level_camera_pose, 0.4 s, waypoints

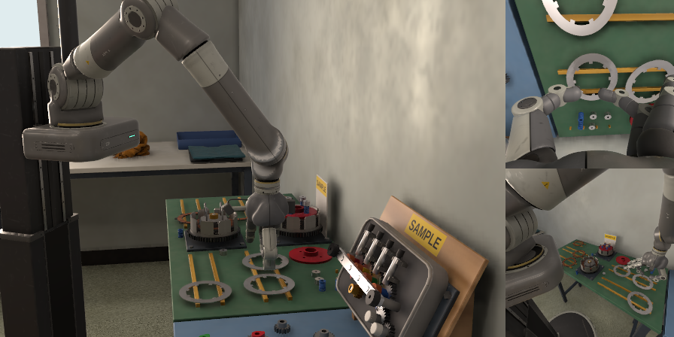R 30 525 1334, 0 100 4, -9 -4 100, 27, tips 0 -26 158, 30 124 157, 0 24 160, -30 124 157. Base. Camera 594, 0 22 98, 100 1 0
R508631584500600504491496600027t500500500i500500500m500500500r500500500 B500500500

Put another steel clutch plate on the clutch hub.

R511635576500600504476496597027t500499500
